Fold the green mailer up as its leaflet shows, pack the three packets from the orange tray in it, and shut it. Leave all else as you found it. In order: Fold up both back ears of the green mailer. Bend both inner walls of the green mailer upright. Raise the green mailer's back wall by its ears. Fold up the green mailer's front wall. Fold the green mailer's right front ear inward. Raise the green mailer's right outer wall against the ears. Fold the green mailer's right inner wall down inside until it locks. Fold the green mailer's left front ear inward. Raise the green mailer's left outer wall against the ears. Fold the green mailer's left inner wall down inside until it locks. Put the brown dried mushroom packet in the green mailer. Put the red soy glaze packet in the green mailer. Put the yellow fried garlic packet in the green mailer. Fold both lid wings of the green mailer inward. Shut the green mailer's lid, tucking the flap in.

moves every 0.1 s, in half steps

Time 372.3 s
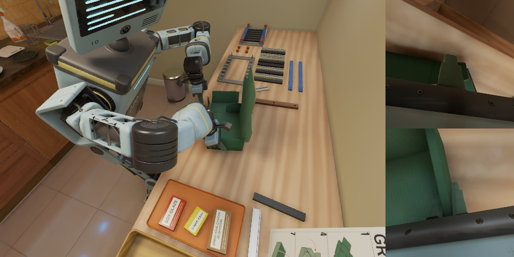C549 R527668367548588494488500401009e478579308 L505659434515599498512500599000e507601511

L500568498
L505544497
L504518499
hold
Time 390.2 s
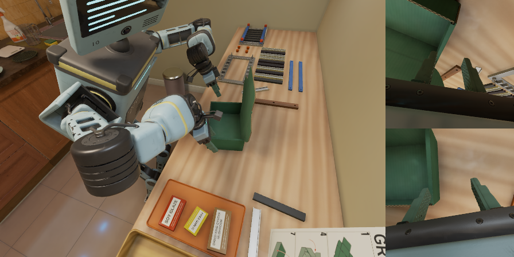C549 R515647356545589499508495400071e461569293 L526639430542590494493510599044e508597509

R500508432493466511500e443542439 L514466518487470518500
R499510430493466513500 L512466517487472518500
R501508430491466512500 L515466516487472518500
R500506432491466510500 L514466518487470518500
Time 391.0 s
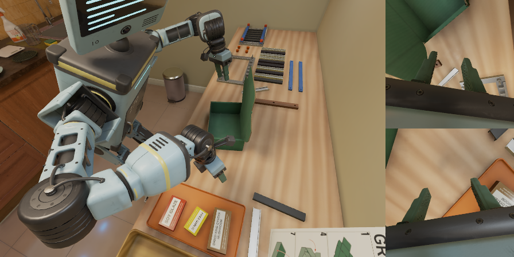C549 R515650326526596507556490418071e441581276 L532624437521597489448521583044e505592516

R499508430493466511500 L515466514487472518500
R499508430493466513500 L515468514487470518500
R499508430491466512500 L518472511487470518500
R499506430491466510500e494500499 L521478507487470518500
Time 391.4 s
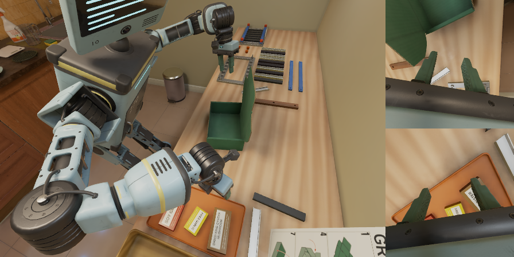C549 R514651311515599507576493435071e437584274 L535618440511598483428520567044e504591517

R499506428491466510500 L523482506485472517500e497496505
R499506428491464510500 L526486502485472517500
R498508432491464512500 L531488499487470518500
R497514435491466512500 L534498494487470518500
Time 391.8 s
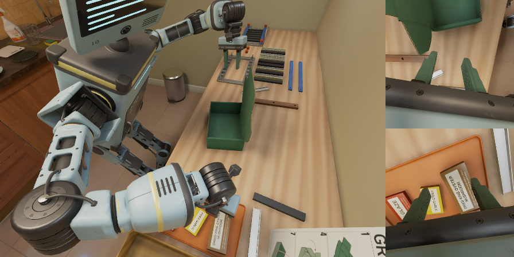C549 R514653296505600504591497458071e437584274 L541615440503597474413515547044e504590517

R500514442491468510500 L540502489485472517500
R499528454492474508500 L542508488485472517500
R500552467 L543512486487472518500
R499556479 L543514484487470518500
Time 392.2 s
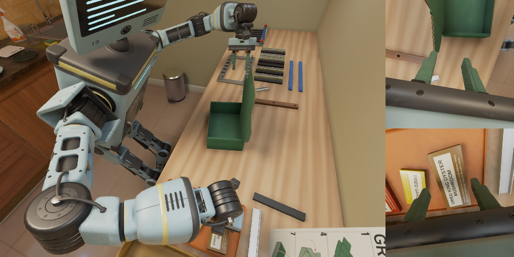C549 R514661287499600500596501471071e439587274 L551617438496593464404506526044e506593513

R500530490 L544514482487470518500
L534510488489478512500
L517504496495490505500
R500500502
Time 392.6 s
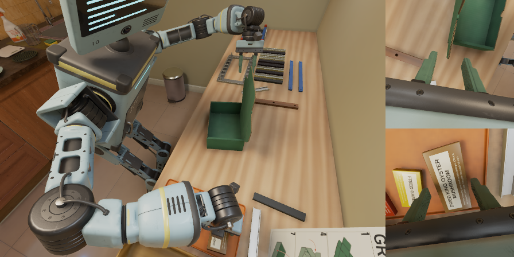C549 R514663287500600500596500471071e439588274 L556618436494591458401500513044e508595510

hold
hold
R502510500500494500497
R502520500500490500500
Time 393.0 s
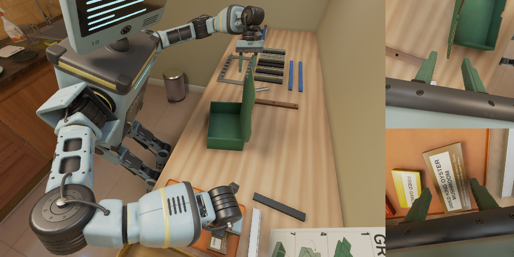C549 R514664287500600500596500473068e440589274 L556618436495591458401500513044e508595510

R500528500
R500528500
R500518500
hold
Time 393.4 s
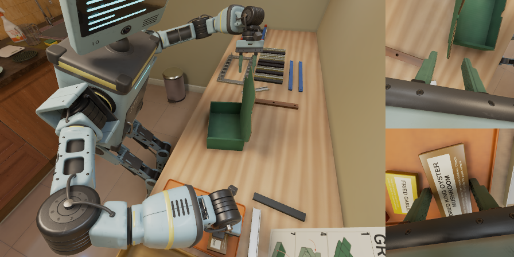C549 R514669287500600500597500475068e441590274 L556618436495591458401501513044e508595510

hold
R500500500500500500497
R500500500500500500496
hold
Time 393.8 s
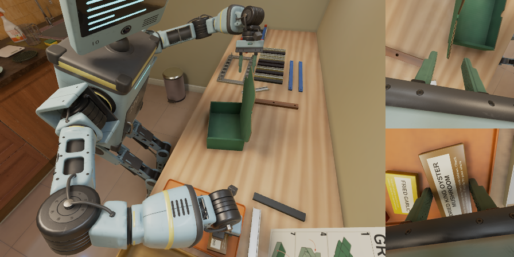C549 R514669287500600500597500475064e441590274 L556618436495591458401501513044e508595510

R500500500500500500497
hold
R500500500500500500497
hold
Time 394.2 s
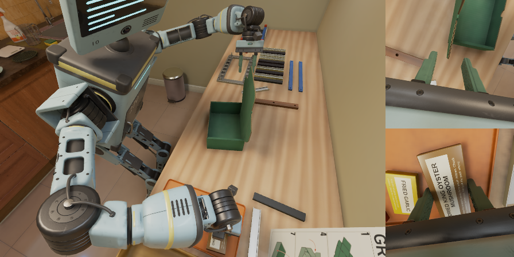C549 R514669287500600500597500475058e441590274 L556618436495591458401501513044e508595510

R500500500500500500497
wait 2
R500496500500500500496
R500474500500500500509
R500452500
